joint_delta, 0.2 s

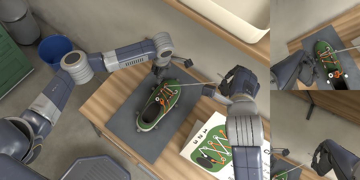R joints 43 96 -58 92 64 -71 51, 607 -137 423, 35 28 -89, 93 1 37, 0, tips 18 37 106, 19 53 108, 7 45 63, -10 42 56, -22 42 51. L joints 9 82 -68 49 70 -95 48, 585 48 164, -53 -18 -83, -83 -12 55, 0, tips 18 -36 106, 19 -58 108, 6 -43 74, -10 -40 66, -22 -39 60. Torso joints 566. Base. Camera 197 -62 1011, 32 18 -93, 62 -78 6

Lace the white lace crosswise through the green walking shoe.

R519472492519483515493501t501505497i501494497m500499500r500500500l500500500 L474510503456508485487501t500500500i500500500m500500500r500500500l500500500 B500500500
